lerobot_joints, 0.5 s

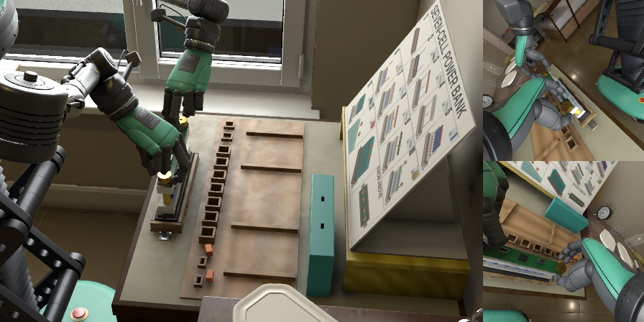R joints 91 31 -114 126 39 -88 119, 385 -56 921, 2 -2 -100, 97 -25 3, 32, tips 15 24 124, 24 71 125, 6 71 125, -10 41 59, -22 41 54. L joints 39 46 -46 104 92 -80 -64, 386 117 921, -2 -3 -100, 25 97 -3, 33, tips 16 -24 124, 24 -72 125, 7 -71 125, -10 -41 60, -22 -39 54. Torso joints 327. Base. Camera 626 -1024 1714, -8 79 -61, 99 11 0
{"right_j1.pos": 91.4, "right_j2.pos": 30.9, "right_j3.pos": -114.4, "right_j4.pos": 125.5, "right_j5.pos": 38.7, "right_j6.pos": -88.5, "right_j7.pos": 118.9, "right_grip.pos": 33, "right_thumb_x.pos": 15.0, "right_thumb_y.pos": 24.3, "right_thumb_z.pos": 123.9, "right_index_x.pos": 24.0, "right_index_y.pos": 70.7, "right_index_z.pos": 125.3, "right_middle_x.pos": 5.9, "right_middle_y.pos": 71.2, "right_middle_z.pos": 125.5, "right_ring_x.pos": -10.0, "right_ring_y.pos": 41.4, "right_ring_z.pos": 59.2, "right_little_x.pos": -22.0, "right_little_y.pos": 40.7, "right_little_z.pos": 53.9, "left_j1.pos": 38.8, "left_j2.pos": 46.2, "left_j3.pos": -45.6, "left_j4.pos": 104.1, "left_j5.pos": 91.6, "left_j6.pos": -80.1, "left_j7.pos": -63.8, "left_grip.pos": 34, "left_thumb_x.pos": 15.5, "left_thumb_y.pos": -23.8, "left_thumb_z.pos": 124.2, "left_index_x.pos": 23.8, "left_index_y.pos": -71.8, "left_index_z.pos": 125.1, "left_middle_x.pos": 6.7, "left_middle_y.pos": -70.9, "left_middle_z.pos": 124.7, "left_ring_x.pos": -9.6, "left_ring_y.pos": -41.0, "left_ring_z.pos": 59.6, "left_little_x.pos": -21.5, "left_little_y.pos": -39.4, "left_little_z.pos": 54.2, "t1.pos": 327.1, "forward.pos": 0.0, "left.pos": 0.0, "turn_left.pos": 0.0}

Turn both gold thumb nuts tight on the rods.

{"right_j1.pos": 99.1, "right_j2.pos": 44.8, "right_j3.pos": -123.2, "right_j4.pos": 130.0, "right_j5.pos": 30.9, "right_j6.pos": -54.5, "right_j7.pos": 84.2, "right_grip.pos": 34, "right_thumb_x.pos": 15.1, "right_thumb_y.pos": 23.7, "right_thumb_z.pos": 123.9, "right_index_x.pos": 24.1, "right_index_y.pos": 70.7, "right_index_z.pos": 125.5, "right_middle_x.pos": 6.1, "right_middle_y.pos": 70.8, "right_middle_z.pos": 125.4, "right_ring_x.pos": -9.9, "right_ring_y.pos": 40.8, "right_ring_z.pos": 64.4, "right_little_x.pos": -21.8, "right_little_y.pos": 39.9, "right_little_z.pos": 57.8, "left_j1.pos": 25.9, "left_j2.pos": 55.6, "left_j3.pos": -40.1, "left_j4.pos": 121.8, "left_j5.pos": 68.8, "left_j6.pos": -59.7, "left_j7.pos": -18.7, "left_grip.pos": 34, "left_thumb_x.pos": 14.9, "left_thumb_y.pos": -23.7, "left_thumb_z.pos": 124.2, "left_index_x.pos": 23.5, "left_index_y.pos": -71.0, "left_index_z.pos": 125.3, "left_middle_x.pos": 6.7, "left_middle_y.pos": -70.8, "left_middle_z.pos": 124.8, "left_ring_x.pos": -9.6, "left_ring_y.pos": -40.5, "left_ring_z.pos": 65.5, "left_little_x.pos": -21.8, "left_little_y.pos": -39.6, "left_little_z.pos": 58.1, "t1.pos": 326.7, "forward.pos": 0.0, "left.pos": -0.1, "turn_left.pos": 0.0}
